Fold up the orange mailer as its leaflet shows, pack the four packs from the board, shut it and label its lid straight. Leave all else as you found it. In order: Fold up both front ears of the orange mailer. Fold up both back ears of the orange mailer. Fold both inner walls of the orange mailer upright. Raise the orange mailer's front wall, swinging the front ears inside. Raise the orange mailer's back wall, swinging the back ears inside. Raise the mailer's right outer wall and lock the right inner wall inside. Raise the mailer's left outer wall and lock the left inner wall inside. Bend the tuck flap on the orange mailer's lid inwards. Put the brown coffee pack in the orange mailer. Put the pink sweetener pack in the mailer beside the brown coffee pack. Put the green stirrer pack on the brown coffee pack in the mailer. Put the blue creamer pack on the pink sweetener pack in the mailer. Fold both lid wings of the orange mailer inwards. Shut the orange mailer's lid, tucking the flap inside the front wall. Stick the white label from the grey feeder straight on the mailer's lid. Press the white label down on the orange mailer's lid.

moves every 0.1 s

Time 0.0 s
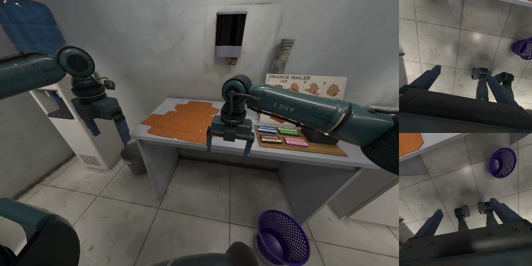C535 R526580331501600501597500474110e586535288 L431565335500600501596500474110e380525281 E515535

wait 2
L501501501501500500500
L502502504502501499500
L504504507504502498500
L505505510506503498500
L507506512508504498500
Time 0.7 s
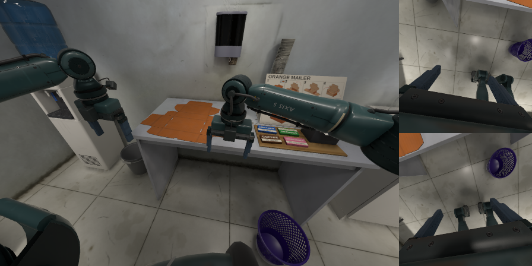C535 R526580331501600501597500474110e586535288 L432566337502600506596500471110e380526281 E515535

L509506514509505497500
L510506517511506496500
L512506519513508496500
L514506520515509496500
L517504521517510495500
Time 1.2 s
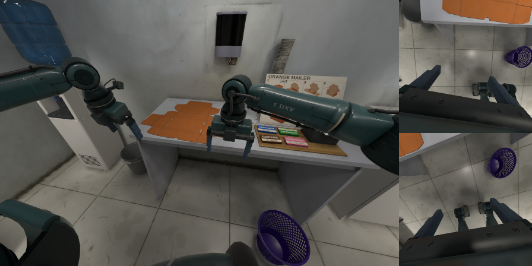C535 R526580331501600501597500474110e586535288 L438570346510596526591501460110e379529280 E515535

L519502522518511495500
L521500522519513495500
L524497521521515495500
L527493518522516495500
L530490515524517494500e497506495
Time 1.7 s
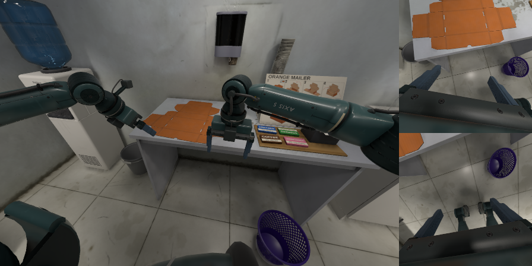C535 R526580331501600501597500474110e586535288 L450569357528580553579511440110e378532279 E515535

L533486511525519494500
L536482506527521494500
L537479499528522494500
L539475490529523494500
L535470488533523497500
